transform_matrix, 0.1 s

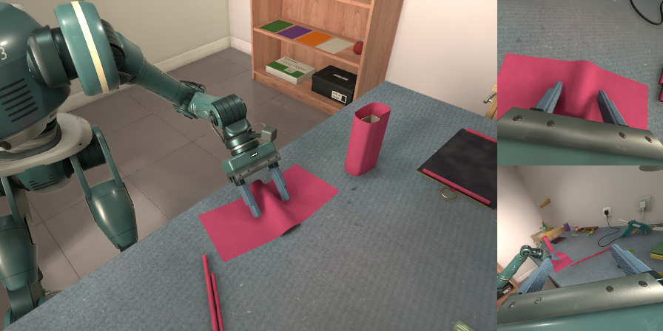R 420 -39 223, 45 89 -7, 88 -46 -10, 110. L 391 445 17, 67 10 -73, 14 -99 0, 66. Camera 829 185 567, -68 33 -66, 46 89 -3
right matrix: 0.124 0.882 0.454 0.420 0.014 -0.459 0.888 -0.039 0.992 -0.103 -0.070 0.223; gripper: 0.110
left matrix: 0.728 0.143 0.671 0.391 0.103 -0.990 0.099 0.445 0.678 -0.002 -0.735 0.017; gripper: 0.066

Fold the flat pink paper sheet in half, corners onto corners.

left matrix: 0.733 0.143 0.665 0.391 0.104 -0.990 0.097 0.445 0.672 -0.002 -0.741 0.021; gripper: 0.056
